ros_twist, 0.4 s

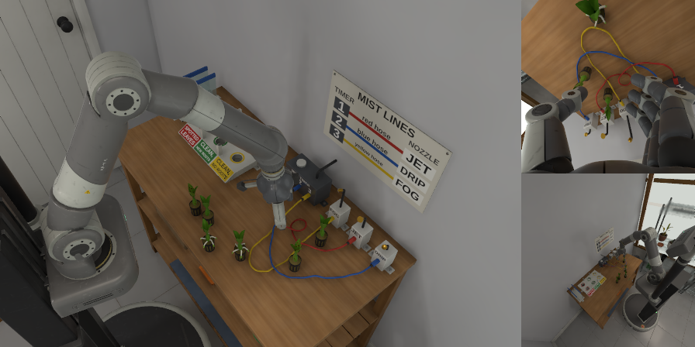R 584 -13 205, 13 -5 -99, 35 94 0, 72, tips 0 -48 176, 30 46 178, 0 47 178, -30 46 178. Camera 239 -674 1258, 25 59 -77, 92 -39 0

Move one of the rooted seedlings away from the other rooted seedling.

twist: {linear: {x: -0.168, y: 0.048, z: 0.004}, angular: {x: 0.04, y: 0.01, z: -1.48}}
gripper: {position: 0.072}
thumb: {thumb_x: 0.000, thumb_y: 0.000, thumb_z: 0.000}
index: {index_x: 0.000, index_y: 0.000, index_z: 0.000}
middle: {middle_x: 0.000, middle_y: 0.000, middle_z: 0.000}
ring: {ring_x: 0.000, ring_y: 0.000, ring_z: 0.000}
